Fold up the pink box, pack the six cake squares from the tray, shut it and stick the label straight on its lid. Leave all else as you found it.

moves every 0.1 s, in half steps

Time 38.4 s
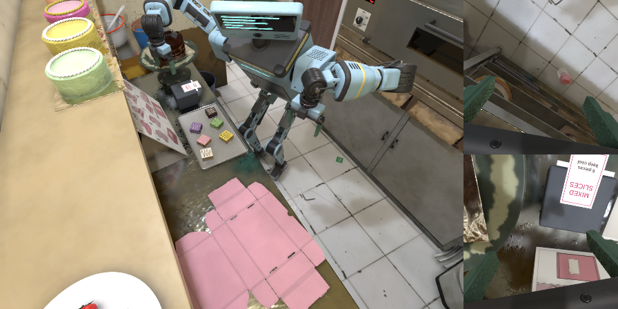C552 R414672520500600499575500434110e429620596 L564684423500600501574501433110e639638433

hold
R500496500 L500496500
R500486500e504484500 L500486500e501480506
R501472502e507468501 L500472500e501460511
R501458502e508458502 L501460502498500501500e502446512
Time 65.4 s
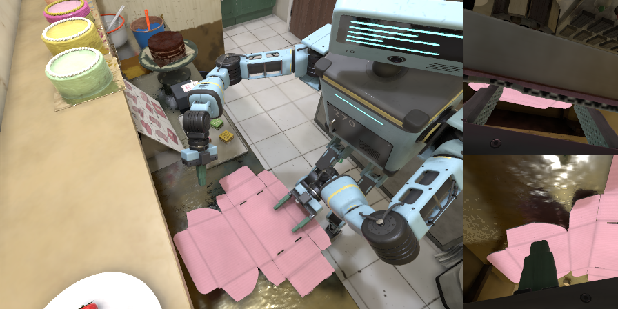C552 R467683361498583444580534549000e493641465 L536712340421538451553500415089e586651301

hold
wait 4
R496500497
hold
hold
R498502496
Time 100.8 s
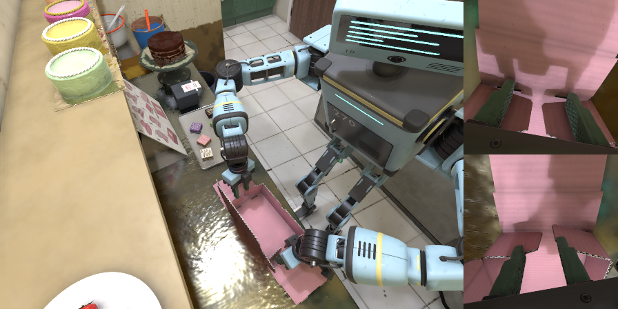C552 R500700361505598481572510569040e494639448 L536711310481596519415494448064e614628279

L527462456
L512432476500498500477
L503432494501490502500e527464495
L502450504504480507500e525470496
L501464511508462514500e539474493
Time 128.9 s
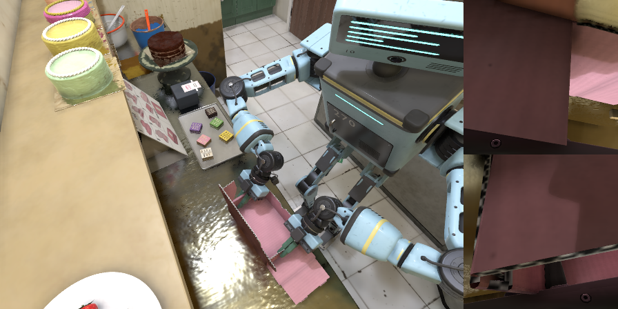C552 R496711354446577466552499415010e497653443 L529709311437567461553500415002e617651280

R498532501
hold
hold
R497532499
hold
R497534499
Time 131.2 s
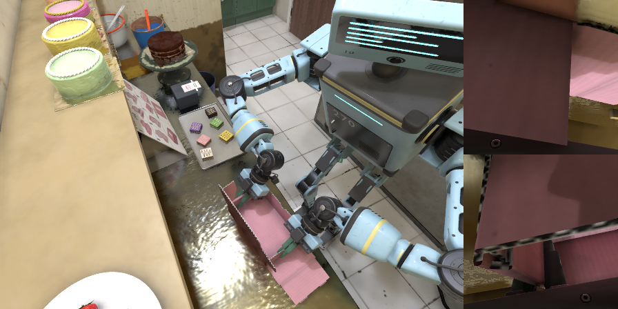C552 R495710354445576465553499415009e496651443 L529709311437567461552500415002e617650280

R498494501
hold
R500494500
hold
hold
hold
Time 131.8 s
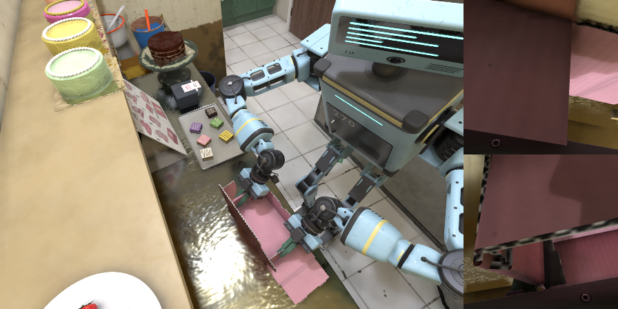C552 R495709354444576466552500415009e496651442 L529709311436567462552501415002e617650279

R500502500497498499508
R500508500
R500514500
R500518500498500501500
R501522502
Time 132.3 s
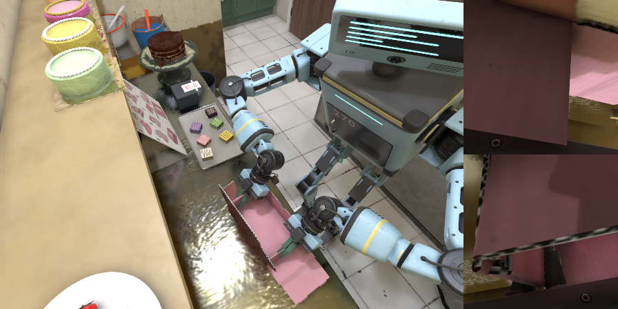C552 R495710354444575465552499415010e496652443 L529709311437567461553500415002e617650280

R501528502500498500508
R501528502
R501526502
hold
hold
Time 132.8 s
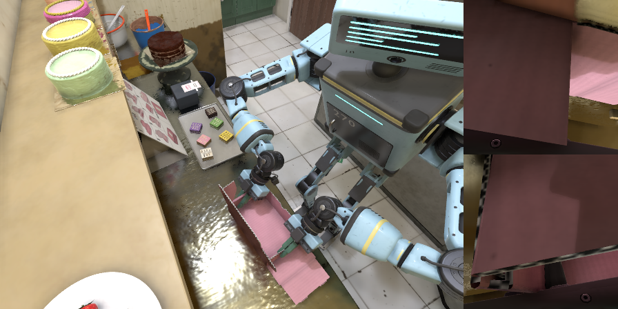C552 R496711354445576465552499415010e497652443 L529709311437567461553500415002e617651280

R498528501
R498532501
R498532501
R498532501
R498532501
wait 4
R498532501497500504500
hold
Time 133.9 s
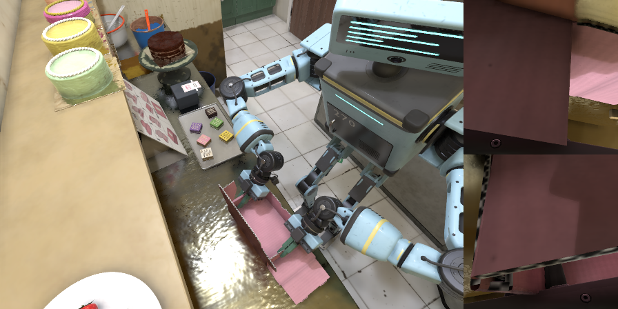C552 R496711354446576465552499415010e497653443 L529709311437567461553500415002e617651280

R498528501497500504490 L497502499500500500524
R498520501
R500512500498498501500 L503496501
R500504500 L515480508
R500498500497498499500 L526464515499502498500
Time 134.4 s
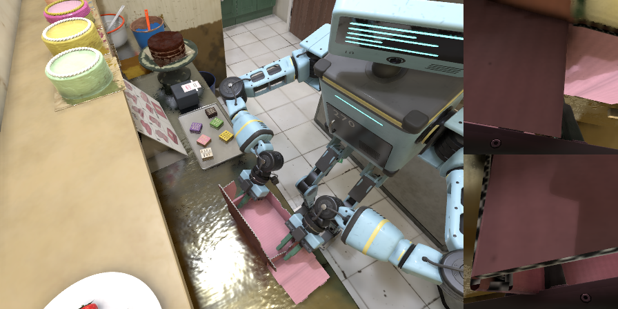C552 R496711354446577465553498415009e496653443 L531707311437567461553500415026e618650279

L538452520500500496500
L550446521506500490495e518462488
L563444521513500482500e526454486
L576456511515496476493e538454482
R502500499 L588484494514492479500
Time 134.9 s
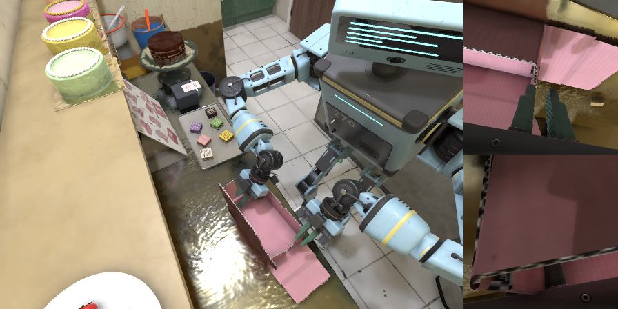C552 R496711354446576464553498415009e496653444 L544695316444575465552499415015e625640275

R502496499497502499500 L591514474511490483494
R500488500493502495500 L590538461508486489500
R498480501489500492500 L583550456503486496493
R499478503486500491500 L568558457498488501500e576520498
R499482503487500493500 L544560463494490506500e553522501
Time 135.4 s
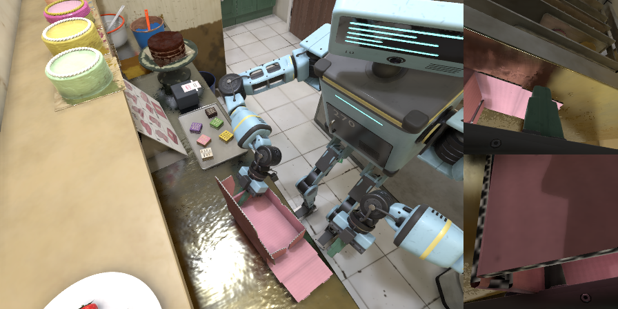C552 R496707355449576459552489415009e496652448 L568703306455582464562499421000e646643272

R500490500 L514556475489494513500e521532505
L495542487487498514500
L493522495
R500500500 L497506499
hold
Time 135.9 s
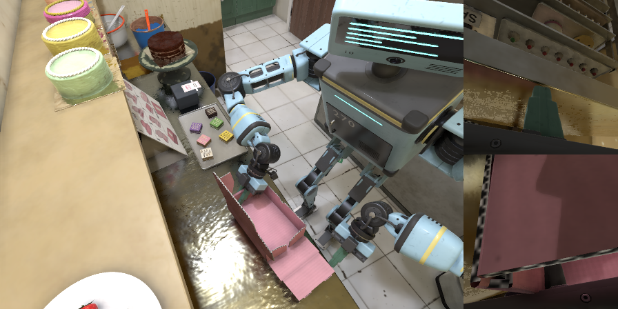C552 R495706355450575457552486416009e495652449 L569712303450576458564499423000e649648273

hold
hold
L483500489497500504500
L464500479495500507500
L457500475494502510500
R500504500 L462500480495502507500
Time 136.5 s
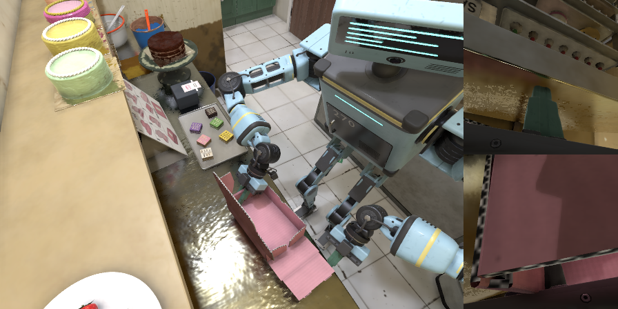C552 R495706355450575457552487416009e495652449 L564712300447573456564499423000e647649273

R502514499506500503500 L476492490497500504500
R502524499513500507500 L488480502502500504500e494484497
R502526499515500508500 L489470513517500507500e512480496
R502522499513498507500 L484462525535500511500e527476495
R503514501508498507500 L480456531539502509500
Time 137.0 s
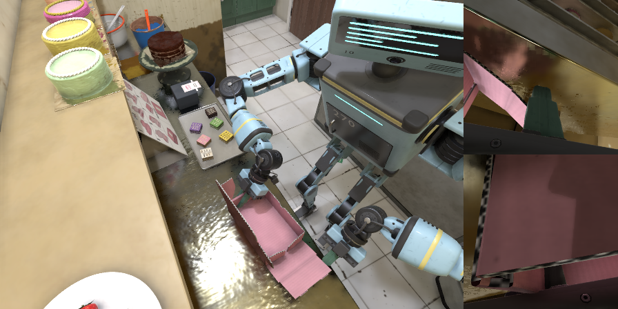C552 R495711354447577464551496414009e496653444 L558707301443574464563512423000e647646273

L476450536535504506500
L473454539529504503500
R500504500 L470460541522504499500
L466464543518504500500
L471472538513504500500
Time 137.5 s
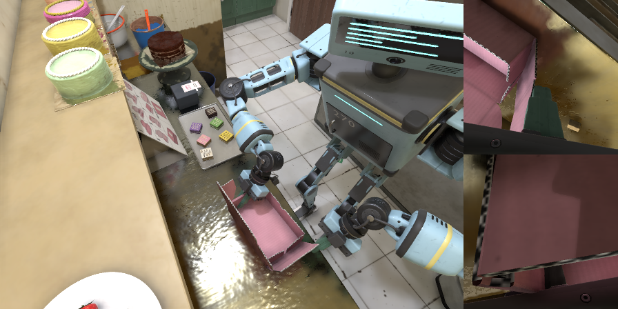C552 R496711354446577466551497414009e497654443 L551695311441579485560532427000e645641272

L496494505502500499500e493490499
L520516469490498498500
L536534449479498495500
R500504500502496504500 L542544443475500491500
L545542444472504486500
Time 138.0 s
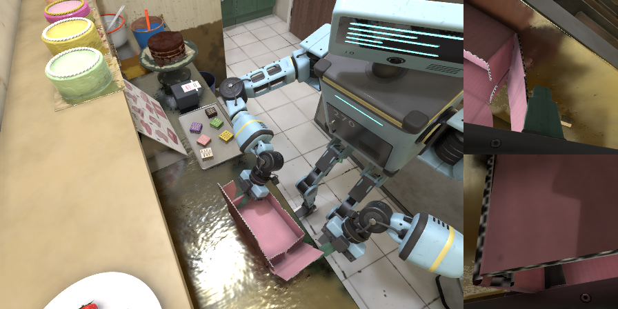C552 R496711354446577466552498415009e497653443 L556700304444579477561522424000e649642272

L546534446474510480500
L542516455482518478500e532482501
L534502466490520481500e534472500
L519496481496514488500e522484502
hold
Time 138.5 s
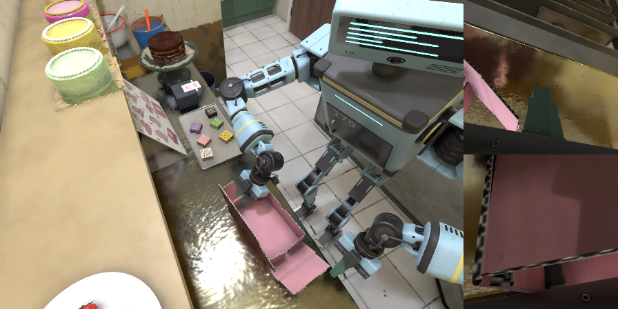C552 R496711354446577466552498415009e497653443 L565704294452583471553501415000e657638273

hold
hold
hold
L486506482500500496500
L470514464502500492500
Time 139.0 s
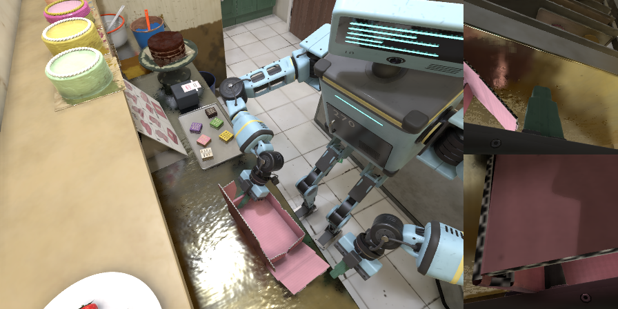C552 R496711354446577466552498415009e497653443 L565704294453584472552500415000e656639272

L449512455506500490500
L434508453509500486500
L425504454510498485500
L430502458509498486500e425488504
L443496474506500490500
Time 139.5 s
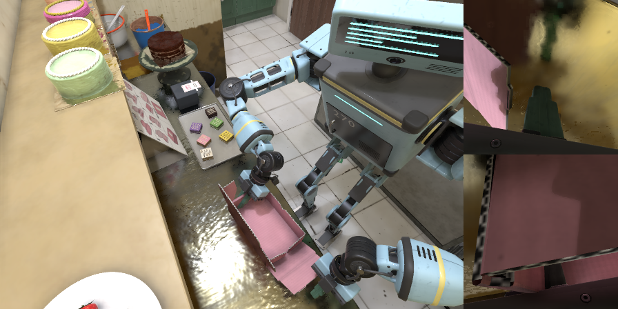C552 R496711354446577466552499415009e497653443 L549707282463590477552500415000e640637272

L455486492503500494514
L471478509501500497512
L482466517500500500527
R500502500 L485462524
L485462524500500500522
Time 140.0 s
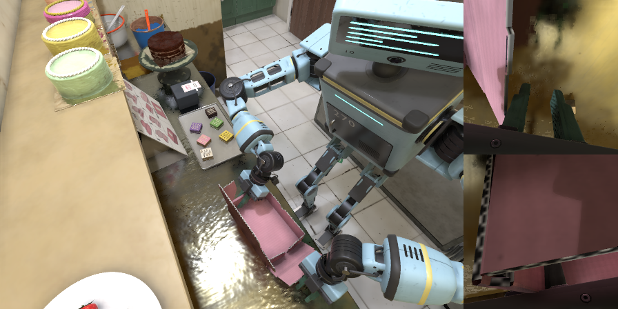C552 R496711354446577466552499415009e497653443 L540700283467592480552500415027e632634273

L484464525
L481468528500500500512
L478474532e468482508
L476482536500500500506
L475486538
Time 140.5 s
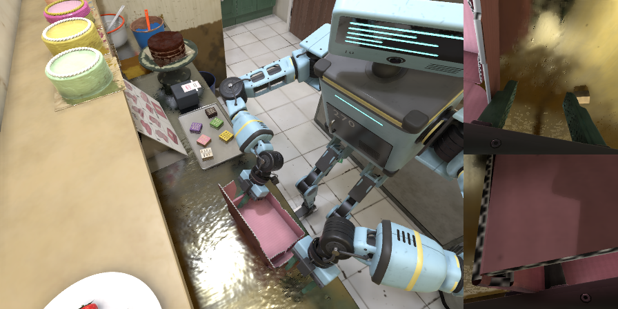C552 R496711354446577466552498415009e497653443 L535692291467592479552500415059e625630275

L476490540
L472498542501500506500
L470506546499500512500
L471516547494500514500
L472524545487500514500e463510515
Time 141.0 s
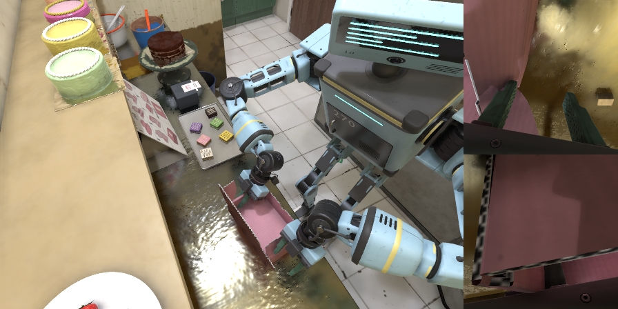C552 R496711354446577466552499415009e497653443 L528692302461589477553502415058e617632277

L476532540487502514500
L478536532490502515500
L486540516490502515497
L492538506491500514488
L496536500491500514500
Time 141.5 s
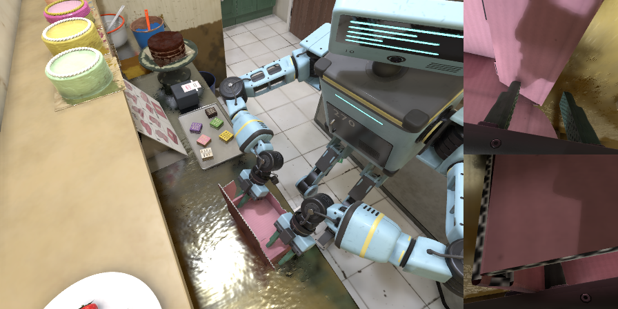C552 R496711355446577466552499415009e497653443 L523700308450581469552500415051e612638280

L495538496490500512492
L496540493e498520501
L498536492498500501493e496514502
L501532493e499514503
L502526492e501512502
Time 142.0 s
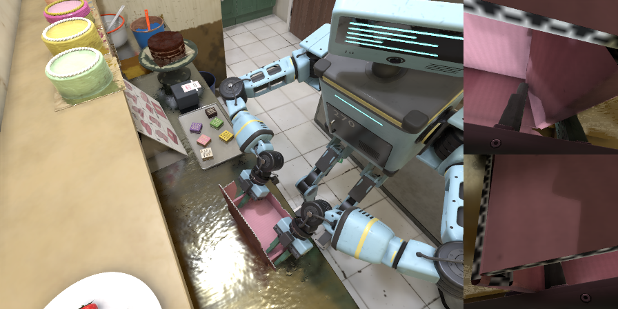C552 R496711354446577466552499415009e497653443 L522709308444576466552500415032e611643281

L503516494
hold
hold
L503506494499500498468
L504504491
